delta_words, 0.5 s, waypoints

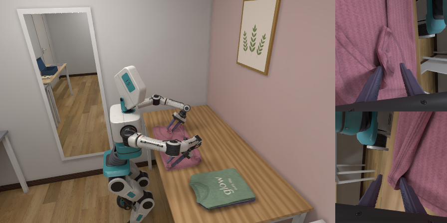R -8 1006 1238, -74 64 -17, 63 76 15, 45. L -6 1006 1731, -63 77 -15, -74 -64 -18, 45. Base. Camera 1050, -1 43 90, 100 3 0

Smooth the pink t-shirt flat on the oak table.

R left 4 up 5 near 1 L left 5 up 4 near 1 B500500500
